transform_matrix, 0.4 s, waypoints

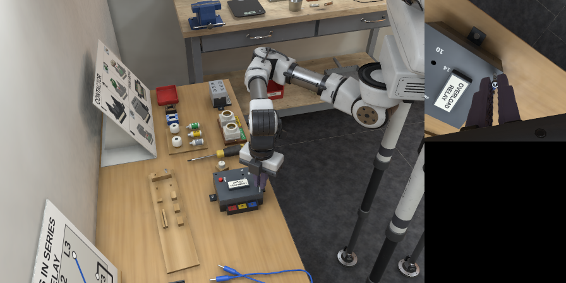R 547 215 89, 0 0 -100, -93 37 0, 8. Base. Camera 498 966 926, 17 -72 -67, -98 -18 -6
matrix: -0.368 -0.930 0.003 0.547 -0.930 0.368 -0.001 0.215 0.000 -0.003 -1.000 0.089; gripper: 0.008
base: 0.000 0.000 0.000

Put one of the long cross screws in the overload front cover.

matrix: -0.370 -0.929 0.002 0.547 -0.929 0.370 0.000 0.215 -0.001 -0.001 -1.000 0.079; gripper: 0.000
